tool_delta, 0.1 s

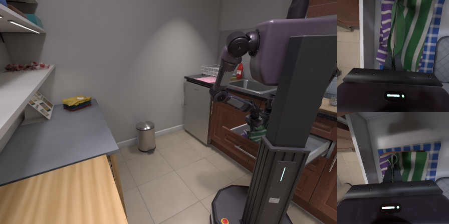R 796 640 1206, 9 97 21, 46 15 -87, 6. L 657 639 1131, 24 93 29, 46 15 -87, 7. Base. Camera 1356, -1 39 92, 100 2 0

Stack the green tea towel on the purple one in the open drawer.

R499496506499500500498 L498496506500500500499 B500500500
